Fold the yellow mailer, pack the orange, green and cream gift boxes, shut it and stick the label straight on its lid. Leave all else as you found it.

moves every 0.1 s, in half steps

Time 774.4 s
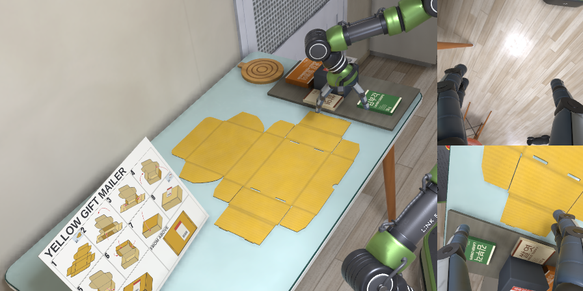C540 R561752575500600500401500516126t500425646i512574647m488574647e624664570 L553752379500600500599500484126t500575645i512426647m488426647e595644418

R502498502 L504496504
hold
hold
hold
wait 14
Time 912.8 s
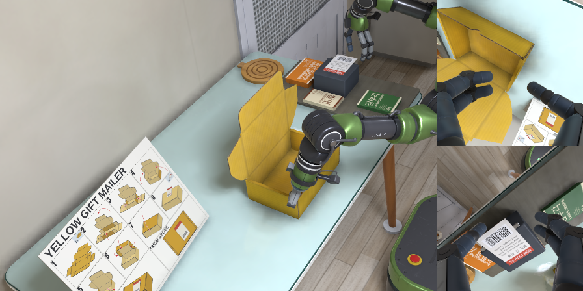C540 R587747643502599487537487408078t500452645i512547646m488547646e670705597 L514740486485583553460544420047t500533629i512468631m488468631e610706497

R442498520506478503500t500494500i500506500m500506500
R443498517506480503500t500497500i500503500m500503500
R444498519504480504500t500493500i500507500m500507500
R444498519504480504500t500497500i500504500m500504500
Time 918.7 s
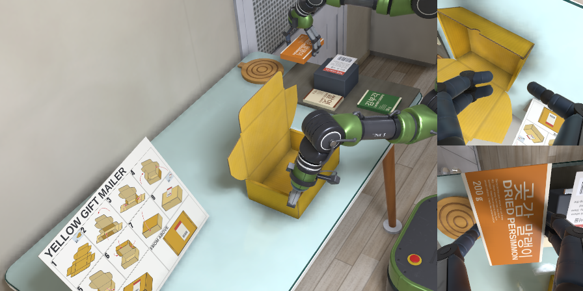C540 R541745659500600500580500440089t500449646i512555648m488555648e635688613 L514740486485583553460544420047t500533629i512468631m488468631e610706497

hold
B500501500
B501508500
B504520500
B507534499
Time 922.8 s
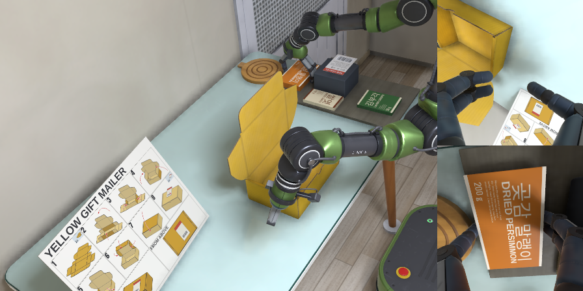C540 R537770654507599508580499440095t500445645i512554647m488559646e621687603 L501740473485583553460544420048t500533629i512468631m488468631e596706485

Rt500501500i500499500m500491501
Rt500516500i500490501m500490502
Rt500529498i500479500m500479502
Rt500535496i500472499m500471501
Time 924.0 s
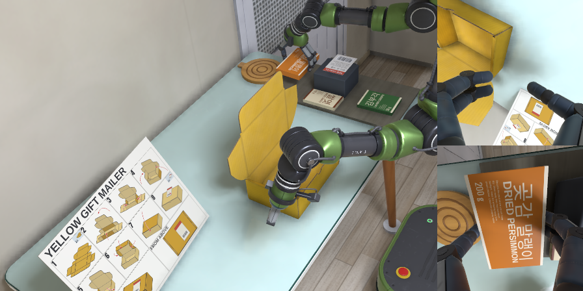C540 R536754654499599512580508440089t500449645i512554646m488555646e627692600 L501740473485583553460544420048t500533629i512468631m488468631e596706485

R506414497517500529500
R504438500512500521500
R504466500
hold
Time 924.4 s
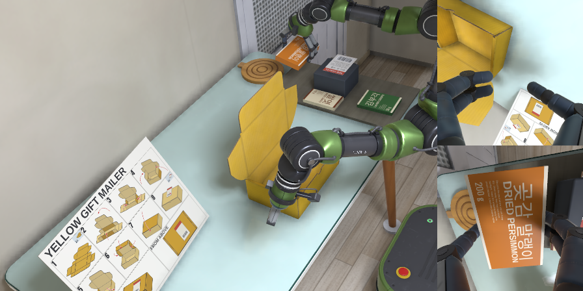C540 R537745654488597519578521441089t500449645i512554646m488555646e635697595 L501740473485583553460544420048t500533629i512468631m488468631e596706485

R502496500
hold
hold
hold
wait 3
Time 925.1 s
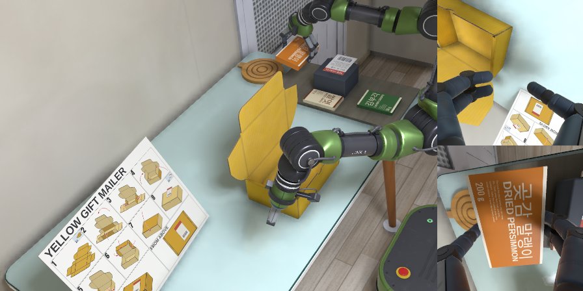C540 R537745654488598519578521441089t500449645i512554646m488555646e635697595 L501740473485583553460544420048t500533629i512468631m488468631e596706485

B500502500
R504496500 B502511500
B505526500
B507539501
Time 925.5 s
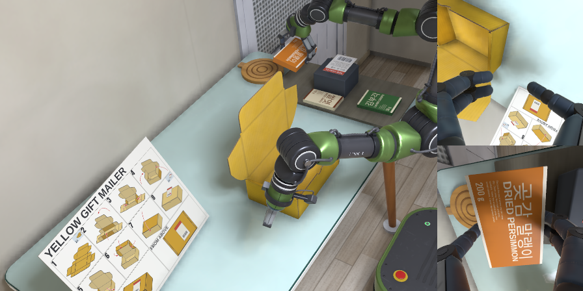C540 R533745651488598518578521441089t500449645i512554646m488555646e632697592 L497739470484584553459543419048t500533629i512468631m488468631e593706482

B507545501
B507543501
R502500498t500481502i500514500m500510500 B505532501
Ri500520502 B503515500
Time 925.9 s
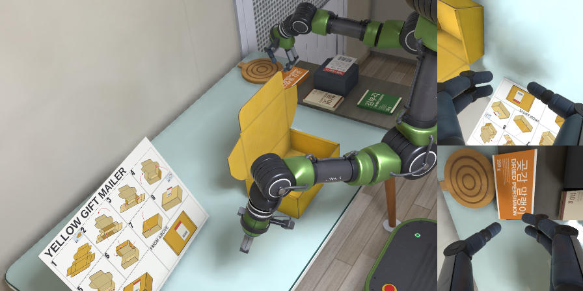C540 R518744636489597520578521441046t500470644i512532646m488535646e619697580 L483741455485583554460545420048t500533629i512468631m488468631e580706469

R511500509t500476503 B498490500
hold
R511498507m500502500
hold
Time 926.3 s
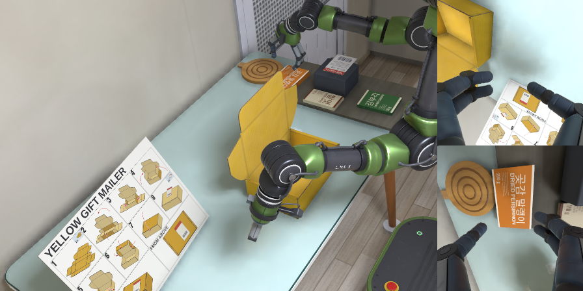C540 R525745642487598518578521441074t500454645i512545647m488545646e621697582 L489738462484584552459543419048t500533629i512468631m488468631e583706472

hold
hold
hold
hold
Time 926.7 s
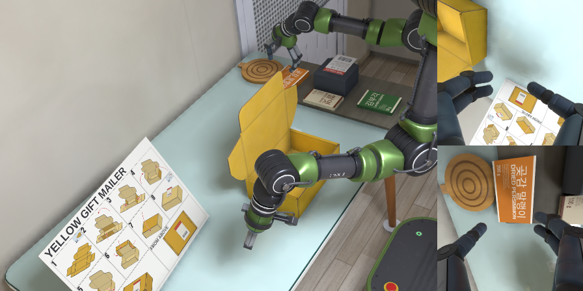C540 R521744639489597519578521441074t500454645i512545647m488545647e621697582 L486741458485583553460544420048t500533629i512468631m488468631e582706471

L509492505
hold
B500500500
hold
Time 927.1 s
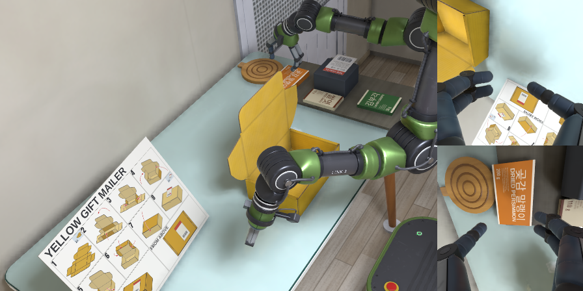C540 R523744640488598519578521441074t500454645i512545647m488545647e621697582 L487740459485583553460544419048t500533629i512468631m488468631e582706471

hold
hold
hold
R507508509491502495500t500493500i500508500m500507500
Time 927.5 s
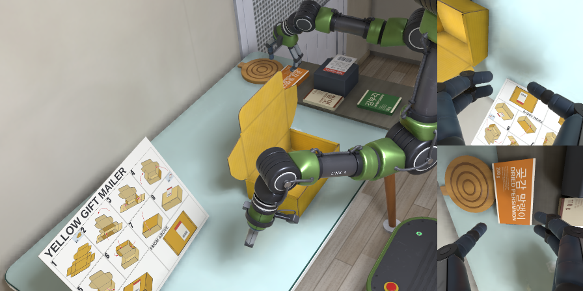C540 R522744640488598519578521441075t500454645i512545647m488545647e621697582 L487740459485583553460544420048t500533629i512468631m488468631e582706471

R510520517485504491500t500496500i500505500m500504500
R510528523479504488500t500488500i500512500m500511500
R512532525479504486500t500496500i500504500m500504500
R510532523479504488500t500489500i500510500m500511500
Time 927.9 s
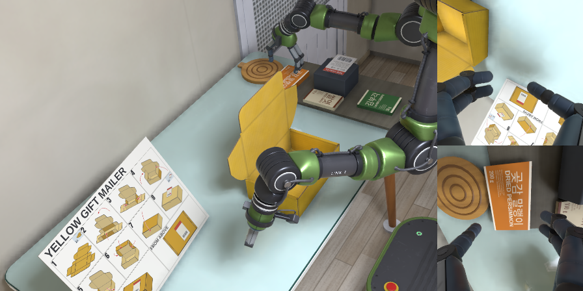C540 R524750643496600507578508438093t500444646i512554647m488554647e617694586 L487740459485583553460544420048t500533629i512468631m488468631e582706471

R510534519483504490500t500496500i500504499m500504500
R507536513487502495500t500491500i500510499m500510500
R507538507494500497500
R506540503
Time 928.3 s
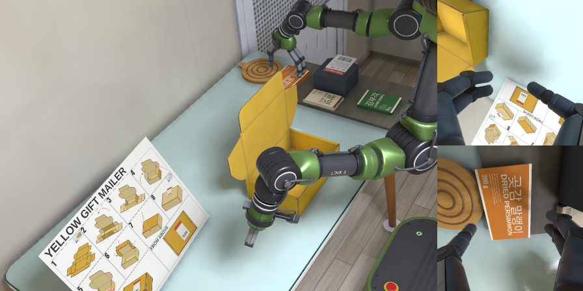C540 R525756645500600500577500436111t500436646i512563646m488563647e613691590 L487740459485583553460544419048t500533629i512468631m488468631e582706471

R502542502t500498500i500502500
R502546500
R502552500
R504550500
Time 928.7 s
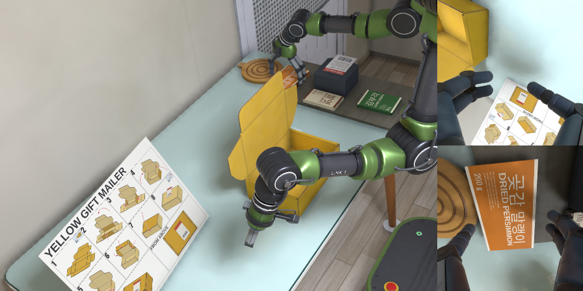C540 R525765645500600500577500437113t500434646i512565646m488564647e612690591 L487740459485583553460544419048t500533629i512468631m488468631e582706471

R502544500t500504500i500495500m500497500
R502526500t500512500i500488500m500489500
Ri500488500m500489500
Rt500511500i500488500m500489500
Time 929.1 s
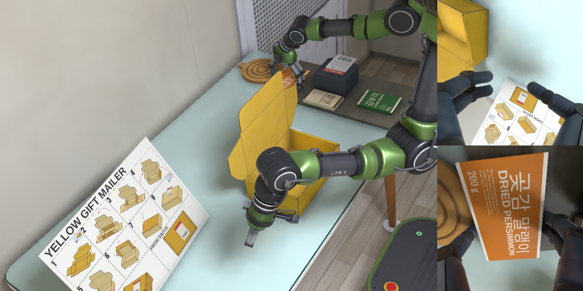C540 R525769646500600500577500437094t500444646i512554646m488555647e610688592 L487740459485583553460544419048t500533629i512468631m488468631e582706471

Rt500496500i500495500m500491500
Ri500499500m500501500
Rt500513501i500491501m500493501
Rt500529499i500482500m500484500
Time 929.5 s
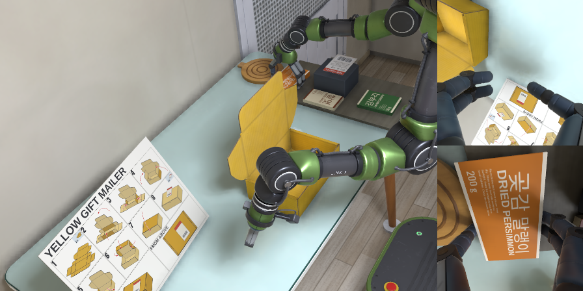C540 R525769645500600501577500437091t500444646i512552647m488552647e610689592 L487740459485583553460544420048t500533629i512468631m488468631e582706471

Rt500538496i500474499m500475499
Rt500534496i500473498m500474498
Ri500471498m500473498
R504488500
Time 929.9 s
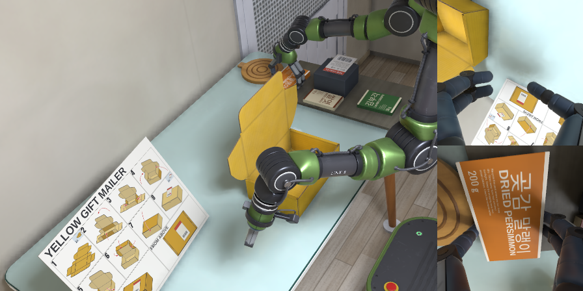C540 R525769646500600500577500437089t500446645i512552647m488552647e610688592 L487740459485583553460544419048t500533629i512468631m488468631e582706471

R502474498
R495450492
R488430481
R484420457
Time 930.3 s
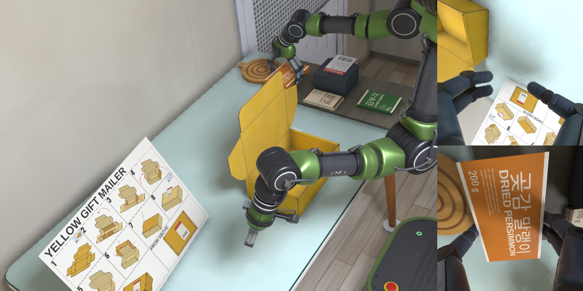C540 R524761644500600501577500437089t500446645i512552647m488552647e612690591 L487740459485583553460544419048t500533629i512468631m488468631e582706471

R482426437
R487448445
hold
R501490490
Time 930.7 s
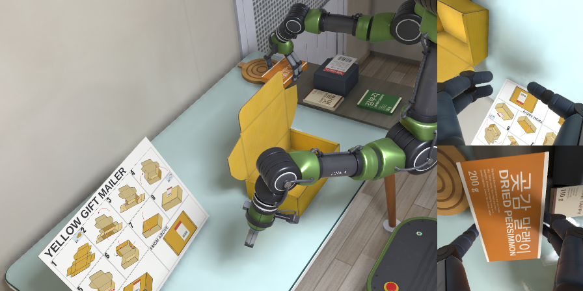C540 R521753636500600501577500436089t500446645i512552647m488552647e613692586 L487740459485583553460544420048t500533629i512468631m488468631e582706471

hold
hold
R500478458
R500460416500498500500
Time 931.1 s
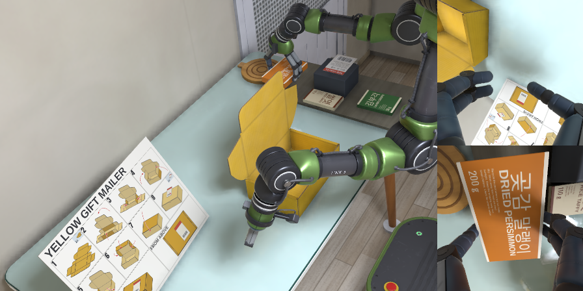C540 R521752632500600500577500437089t500446645i512552647m488552647e613692585 L487740459485583553460544419048t500533629i512468631m488468631e582706471

R513452382
R535458378500498500500
R561474386
R582486394
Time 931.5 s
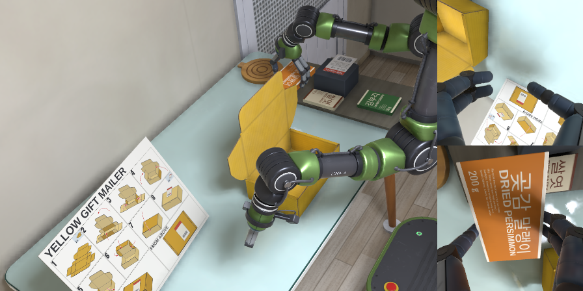C540 R525745614499600501578501437089t500446645i512552647m488552647e622698576 L487740459485583553460544420048t500533629i512468631m488468631e582706471

R597494398
R601496402
R601496400
R597496400
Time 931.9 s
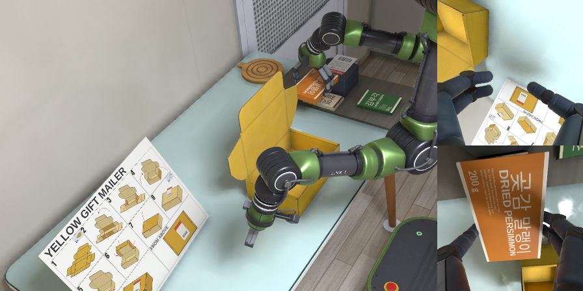C540 R544745595499600501578501437089t500446645i512552647m488552647e639704568 L487740459485583553460544420048t500533629i512468631m488468631e582706471

R580498390
R555498382
R520498374
R489498368
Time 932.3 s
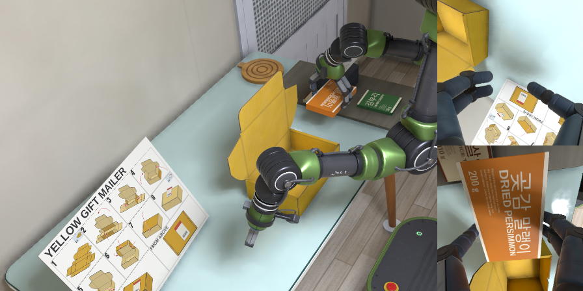C540 R552744575499600501578501437089t500446645i512552647m488552647e651706564 L487740459485583553460544419048t500533629i512468631m488468631e582706471

R471500366
R459500367
R446498375
R430496382498498500500
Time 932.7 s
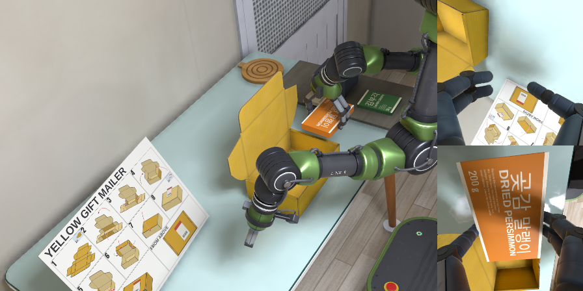C540 R544745552500600501578501437089t500446645i512552647m488552647e643705561 L487740459485583553460544419048t500533629i512468631m488468631e582706471

R417496391498496500500
R408498398
R404498403498496500500
R405502407
